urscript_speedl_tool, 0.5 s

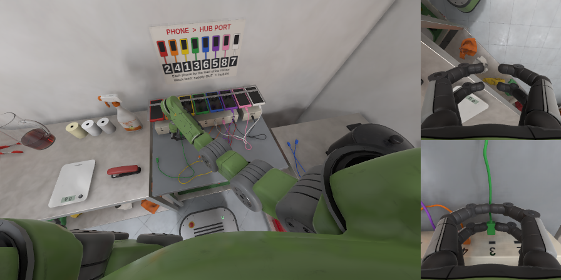R -171 705 458, 0 100 0, -98 0 -20, 0, tips 19 -7 130, 18 4 130, -18 14 129, -18 -14 129. L -570 634 -42, 0 100 0, -55 0 -84, 21, tips 18 18 131, 18 -18 130, -18 -19 130, -18 19 131. Base. Camera 737, 0 85 53, 100 0 0

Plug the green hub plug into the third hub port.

speedl(in_tool([-0.021, 0.000, 0.001, 0.00, 0.00, 0.00]), a=5) # right
rq_move(255) # right
set_thumb([0.000, 0.000, 0.000]) # right
set_index([0.000, 0.000, 0.000]) # right
set_middle([0.000, 0.000, 0.000]) # right
set_ring([0.000, 0.000, 0.000]) # right
speedl(in_tool([0.000, 0.001, 0.000, 0.00, 0.00, 0.00]), a=5) # left
rq_move(214) # left
set_thumb([0.000, 0.000, 0.000]) # left
set_index([0.000, 0.000, 0.000]) # left
set_middle([0.000, 0.000, 0.000]) # left
set_ring([0.000, 0.000, 0.000]) # left
set_base([0.000, 0.000, 0.000])
